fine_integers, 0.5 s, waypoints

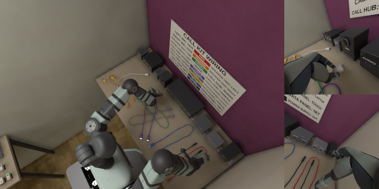R 484 -215 208, 7 20 -98, 94 -34 0, 81, tips 13 -10 103, 18 89 104, 3 90 105, -11 90 102. L 551 340 69, 49 -5 -87, -11 -99 0, 5, tips 12 -26 104, 13 -50 105, 5 -38 53, -9 -36 47. Base. Camera 222 -199 1411, 16 39 -91, 84 -54 -9
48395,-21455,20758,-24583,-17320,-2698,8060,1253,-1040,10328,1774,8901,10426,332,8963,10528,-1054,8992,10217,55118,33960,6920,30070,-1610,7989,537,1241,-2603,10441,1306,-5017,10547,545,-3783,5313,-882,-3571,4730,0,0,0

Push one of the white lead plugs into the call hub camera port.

48346,-21575,20766,-24576,-17316,-2712,8060,1251,-1032,10330,1776,8897,10428,329,8961,10529,-1056,8988,10219,55221,26525,5580,30621,1252,8110,0,1583,-5323,9255,1800,-2394,9234,542,-3781,5300,-879,-3535,4803,-19,25,1
